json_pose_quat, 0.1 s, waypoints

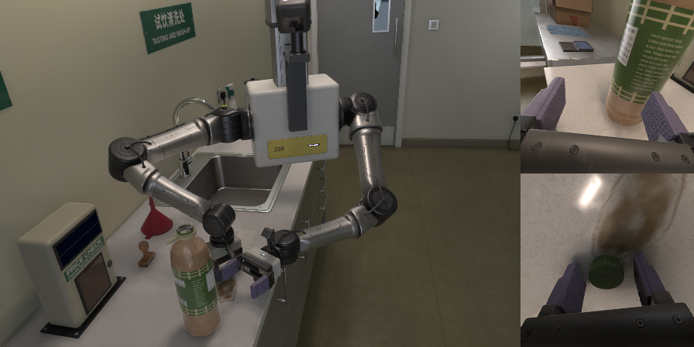R 422 -285 18, 0 0 -100, 50 -87 0, 60. L 586 -245 108, 66 -75 0, -75 -66 0, 94. Base. Camera 1380 -227 777, -90 6 -43, 11 99 -8
{"right": {"position": [0.422, -0.285, 0.018], "rotation": [0.001, 0.966, 0.258, 0.000], "gripper": 0.060}, "left": {"position": [0.586, -0.245, 0.108], "rotation": [0.294, 0.644, -0.292, 0.643], "gripper": 0.094}, "base": [0.000, 0.000, 0.000]}

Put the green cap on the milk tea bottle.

{"right": {"rotation": [0.000, 0.967, 0.253, 0.000], "gripper": 0.035}, "left": {"rotation": [0.294, 0.643, -0.294, 0.643]}, "base": [0.000, 0.000, 0.001]}
